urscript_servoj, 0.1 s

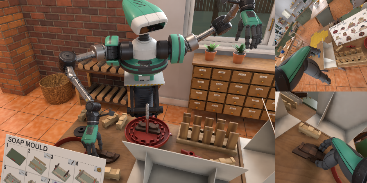R joints 106 54 -122 96 52 -42 88, 605 -258 835, 7 19 -98, 95 -31 1, 40, tips 15 19 124, 24 75 125, 6 75 126, -10 41 66, -22 39 60. L joints 18 117 27 87 114 -89 10, 413 431 1305, 0 0 -100, -100 0 0, 96, tips 15 12 123, 21 -106 124, 4 -106 125, -13 -107 122, -28 -104 102. Torso joints 233. Base. Camera 1321 -72 1598, -86 2 -51, 3 100 -2
servoj([1.8509, 0.9449, -2.1272, 1.6740, 0.9079, -0.7262, 1.5273]) # right
rq_move(148) # right
set_thumb([0.015, 0.019, 0.124]) # right
set_index([0.024, 0.075, 0.125]) # right
set_middle([0.006, 0.075, 0.126]) # right
set_ring([-0.010, 0.041, 0.066]) # right
set_little([-0.022, 0.039, 0.060]) # right
servoj([0.3135, 2.0425, 0.4788, 1.5258, 1.9893, -1.5519, 0.1685]) # left
rq_move(0) # left
set_thumb([0.015, 0.012, 0.123]) # left
set_index([0.021, -0.106, 0.124]) # left
set_middle([0.004, -0.106, 0.125]) # left
set_ring([-0.013, -0.107, 0.122]) # left
set_little([-0.028, -0.104, 0.102]) # left
set_torso([0.233])
set_base([0.000, 0.000, 0.0000])

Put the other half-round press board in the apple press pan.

servoj([1.8385, 0.9401, -2.1261, 1.6660, 0.8972, -0.7189, 1.5361]) # right
set_middle([0.006, 0.075, 0.125]) # right
set_little([-0.021, 0.039, 0.060]) # right
servoj([0.3115, 2.0436, 0.4791, 1.5248, 1.9901, -1.5509, 0.1681]) # left
set_base([0.000, 0.000, 0.0001])
